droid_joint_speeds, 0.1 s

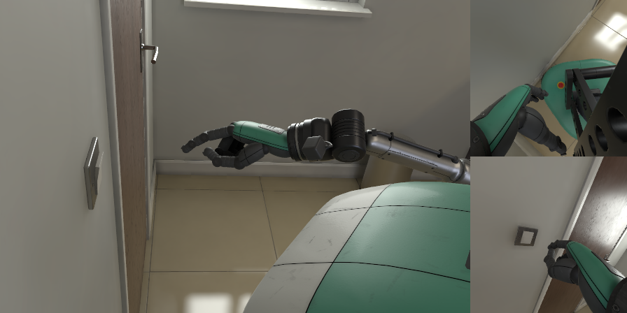R joints 101 100 -69 141 85 -43 50, 419 -212 1199, 38 43 -82, 89 7 45, 0, tips 33 78 94, 29 110 121, 5 40 64, -9 38 59, -22 38 54. L joints -54 18 -3 112 22 -50 34, 27 193 589, -52 -45 -73, -69 -28 67, 96, tips 15 13 123, 21 -106 124, 4 -106 125, -13 -107 122, -28 -105 102. Torso joints 273. Camera 28 269 1660, 49 -66 -56, -76 -64 9

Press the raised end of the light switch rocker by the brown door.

[-0.26, -0.03, -0.60, 0.00, -1.39, 1.17, 0.89, 1.00, 0.000, 0.000, 0.000, 0.000, 0.000, 0.000, 0.000, 0.000, 0.000, 0.000, 0.000, 0.000, 0.000, 0.000, 0.000, 0.00, 0.00, 0.00, 0.00, -0.01, 0.00, 0.00, 0.00, 0.000, 0.000, 0.000, 0.000, 0.000, 0.000, 0.000, 0.000, 0.000, 0.000, 0.000, 0.000, 0.000, 0.000, 0.000, 0.000]
